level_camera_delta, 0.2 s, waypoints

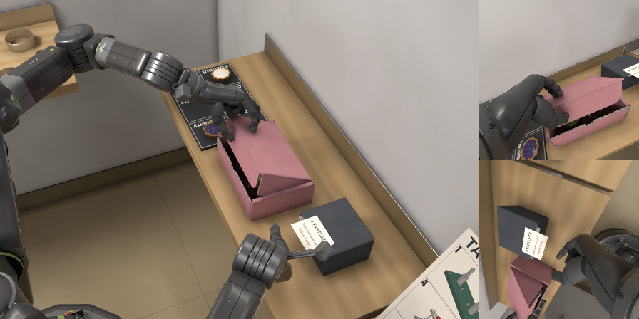R 80 890 608, 4 33 94, 21 92 -33, 14, tips 15 26 124, 16 67 125, 7 44 74, -10 40 66, -22 39 59. L 7 856 876, 34 90 -27, -90 24 -35, 39, tips 16 -21 124, 23 -74 125, 6 -77 125, -10 -41 62, -21 -39 56. Base. Camera 985, 0 74 68, 100 -1 0

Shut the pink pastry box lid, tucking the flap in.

R528511471512503514501t500501500i500500500m499500500r500500500l501499499 L498510499503500492485t499496500i500500500m500503499r500500500l500500500 B500500500
